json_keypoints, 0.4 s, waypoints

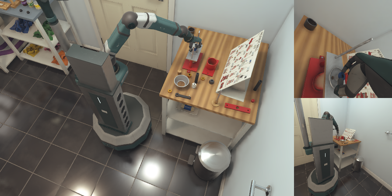R 408 -521 884, -13 -16 -98, 75 -66 0, 12, tips 17 25 107, 19 58 108, 6 44 67. Base. Camera -740 -678 2125, 45 23 -86, 37 -93 -6
{"arm": {"points": [424.1, -502.1, 1001.4, 396.0, -510.8, 884.0, 419.8, -531.6, 884.1], "thumb": [16.6, 24.5, 106.6], "index": [18.5, 58.5, 108.2], "middle": [6.4, 43.9, 67.2]}, "base": [0.0, 0.0, 0.000]}

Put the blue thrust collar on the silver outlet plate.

{"arm": {"points": [424.4, -501.8, 1000.3, 393.0, -507.7, 882.9, 423.1, -534.1, 883.0], "thumb": [15.5, 17.8, 107.0], "index": [17.8, 67.9, 107.7], "middle": [6.4, 43.9, 68.3]}}
